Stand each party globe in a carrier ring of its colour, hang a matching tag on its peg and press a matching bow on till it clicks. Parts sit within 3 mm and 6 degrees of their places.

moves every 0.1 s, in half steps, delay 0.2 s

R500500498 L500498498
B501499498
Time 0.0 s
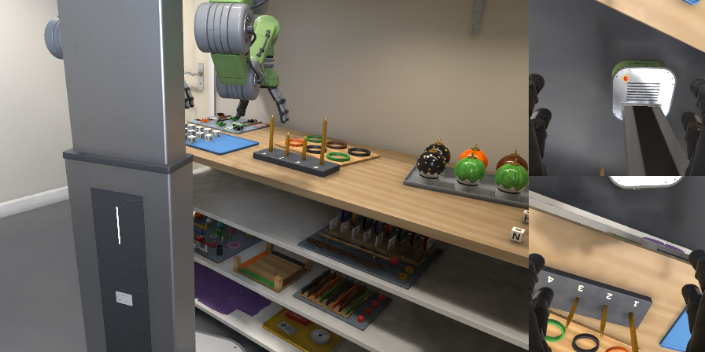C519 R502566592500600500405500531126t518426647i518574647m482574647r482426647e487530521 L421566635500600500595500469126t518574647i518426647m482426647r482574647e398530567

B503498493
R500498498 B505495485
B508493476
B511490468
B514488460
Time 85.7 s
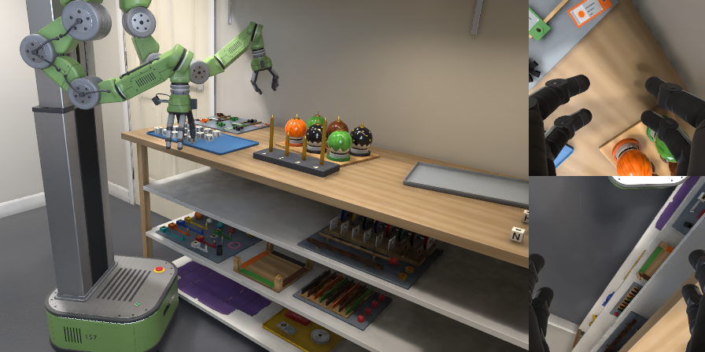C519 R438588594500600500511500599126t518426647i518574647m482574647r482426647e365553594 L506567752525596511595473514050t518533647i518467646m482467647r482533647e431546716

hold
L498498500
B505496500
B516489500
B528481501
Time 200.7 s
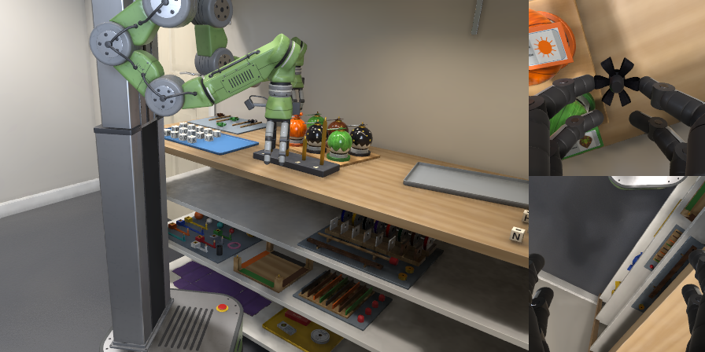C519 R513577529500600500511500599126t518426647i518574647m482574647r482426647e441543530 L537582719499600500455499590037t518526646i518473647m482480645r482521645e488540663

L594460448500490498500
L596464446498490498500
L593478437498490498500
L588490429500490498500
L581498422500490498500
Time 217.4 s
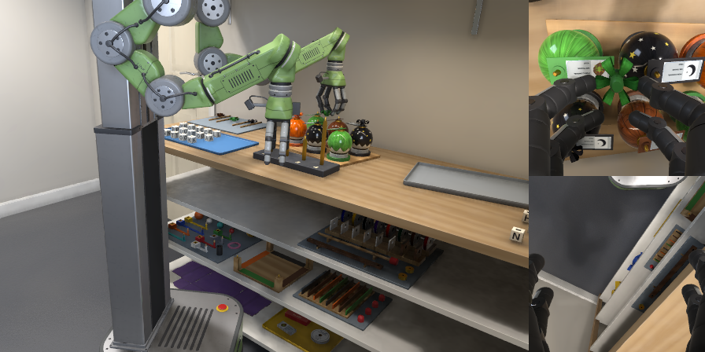C519 R513577529500600500511500599126t518426647i518574647m482574647r482426647e441543530 L567572660499600500437500578035t518525646i518474647m482480645r482520645e497536640

hold
L498500500
hold
hold
hold
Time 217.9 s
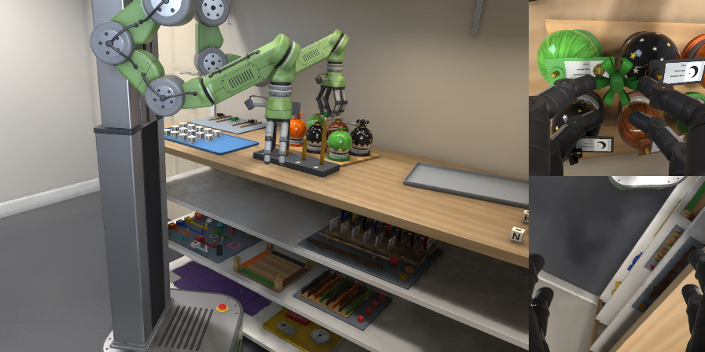C519 R513577529500600500511500599126t518426647i518574647m482574647r482426647e441543530 L567574660500600500437500578035t518525646i518474647m482480645r482520645e497537640

hold
L496498500
hold
L496498500
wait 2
L514498483
L530498465e525490491
L541500456e532486487
L541502456e530486487
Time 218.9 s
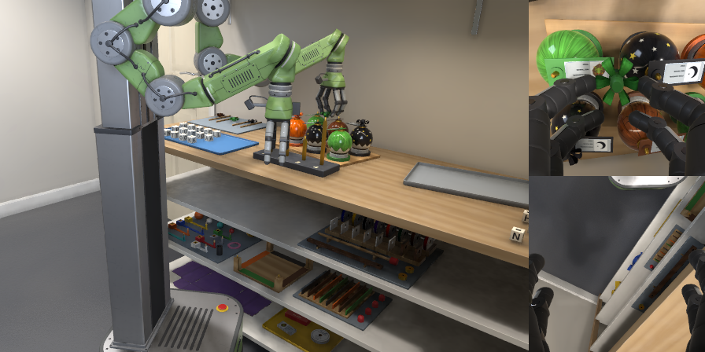C519 R513577529500600500511500599126t518426647i518574647m482574647r482426647e441543530 L567574660500600500437500578035t518525646i518474647m482480645r482520645e498537639

L534504461e526490487
L527506469e521490490
L516508480e515496494
L509508487e511502495
L505506492e504504496
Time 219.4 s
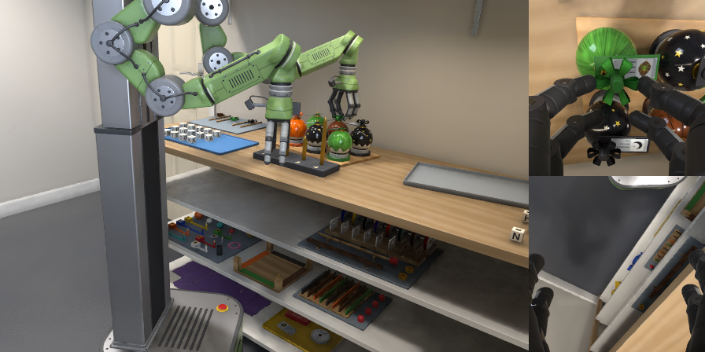C519 R513577529500600500511500599126t518426647i518574647m482574647r482426647e441543530 L577575649499600500437500578035t518525646i518474647m482480645r482520645e505534636

L502508496
L498510498
L498512498t500497499i500506498
L498510500t500499500i500503500
L498508500t500499500i500501500m500499500r500501500
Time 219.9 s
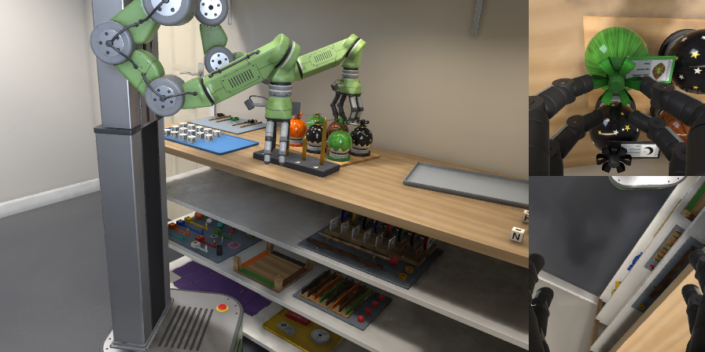C519 R513577529500600500511500599126t518426647i518574647m482574647r482426647e441543530 L579577647500600500437500578038t518526647i518472647m482480645r482520645e506534636

L498506500t500500499i500499500m500498500r500502500
Lt500501499m500497500r500503500
Li500499499m500497500r500503500
Lt500504500i500496499m500492500r500508500
Lt500507500i500494499m500489501r500511501
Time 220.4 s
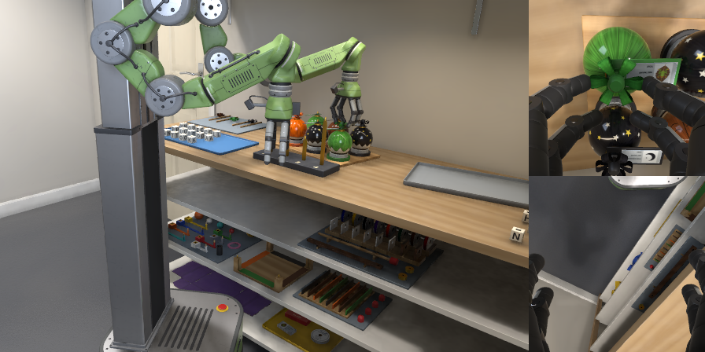C519 R513577529500600500511500599126t518426647i518574647m482574647r482426647e441543530 L579580647500600500437500578044t518529647i518469647m482479645r482522645e505536635

Lt500507500
L496496500t500502500i500499500m500494501r500506501
L496492500t500499500i500501500
L498486500i500502500
L498482500t500498500i500502500m500503500r500497500
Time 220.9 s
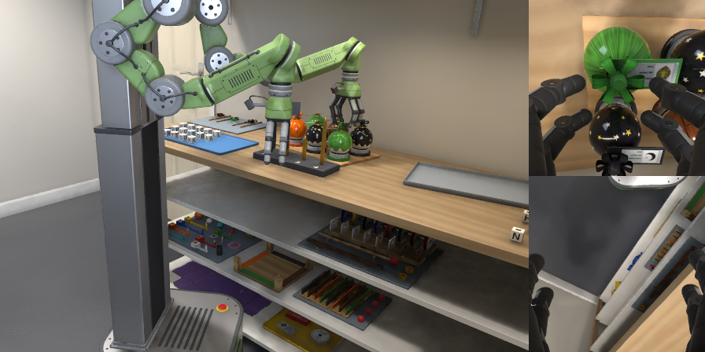C519 R513577529500600500511500599126t518426647i518574647m482574647r482426647e441543530 L579580647500600500437500578057t518536646i518464646m482467646r482533646e505536635

L498482498t500492500i500508500m500509500r500491500
L498488498t500488500i500512500m500512500r500488500
Lt500488500i500512500m500507500r500490500
L498496500t500495500i500505500m500505500r500495500
Lt500497500i500504500m500503500r500497500
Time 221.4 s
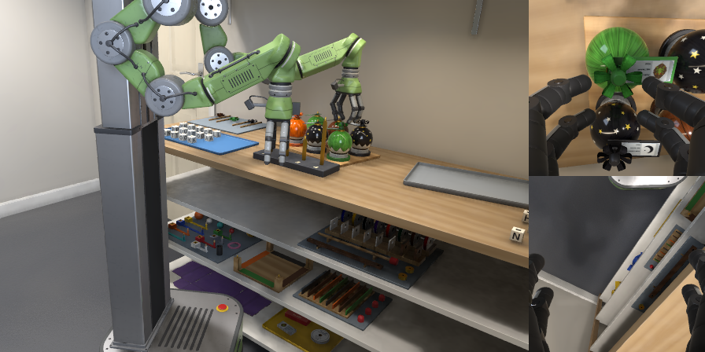C519 R513577529500600500511500599126t518426647i518574647m482574647r482426647e441543530 L579576647500600500437500578041t518528647i518471647m482474647r482526647e506534635

Lt500497499i500505499m500506499r500495499
Lt500499500i500502500m500502500r500499500
L498504500
L498510500m500499500
L498512500
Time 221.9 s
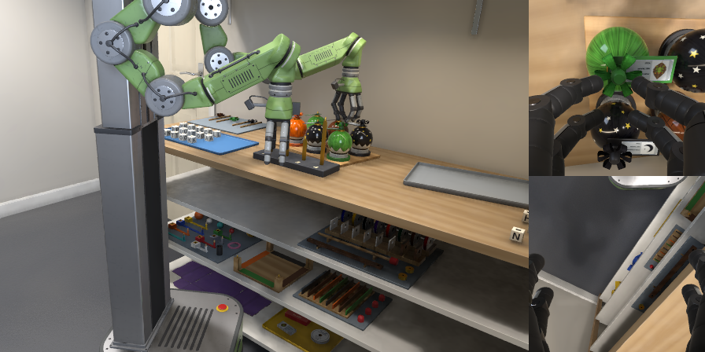C519 R513577529500600500511500599126t518426647i518574647m482574647r482426647e441543530 L579576647500600500437500578024t518520646i518480646m482481646r482519646e506534636

L498512500
L496514500
L496518500
L498518500t500499500
L498518500i500498502
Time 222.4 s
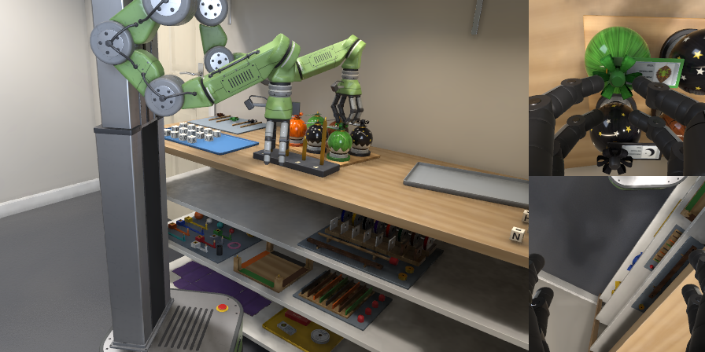C519 R513577529500600500511500599126t518426647i518574647m482574647r482426647e441543530 L579578647500600500437500578024t518521646i518481646m482480646r482520646e506535636

Li500498501m500501500r500499500
Lt500496499i500504500m500506498r500494498
L496508500m500507498r500493498
L496498500
L498488498t500501501i500496501m500495501r500505501
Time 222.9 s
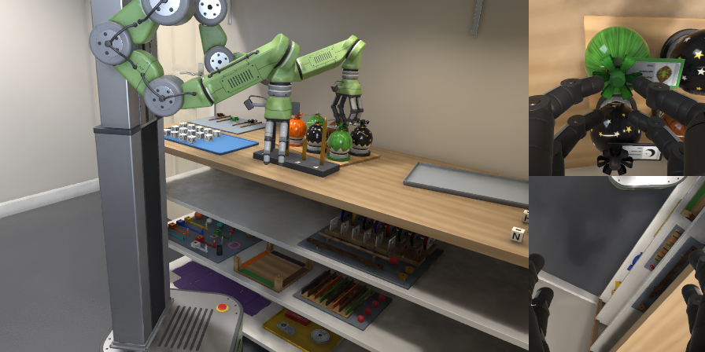C519 R513577529500600500511500599126t518426647i518574647m482574647r482426647e441543530 L579578647500600499437500578024t519521646i518481645m482481646r482518646e506535636

L498482498m500494502
Lt500502501i500496501
hold
L496496500
hold
